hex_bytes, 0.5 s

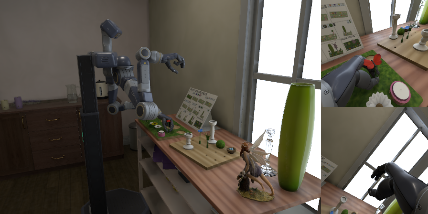R 106 124 1348, 60 77 23, 71 -64 28, 30, tips 14 24 125, 24 69 125, 7 69 125, -10 40 66, -22 39 60. L 50 600 1617, 11 86 -50, -99 4 -13, 3, tips 15 -36 124, 24 -54 125, 7 -55 125, -10 -43 56, -22 -42 51. Base. Camera 638, 0 25 97, 100 2 0

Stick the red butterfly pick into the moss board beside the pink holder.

7FF800801800800800B0980080080080080080080080080080080080080080080081A7F97DF808803803FFF80080080080180D7F3800800800800800800800800800800800800
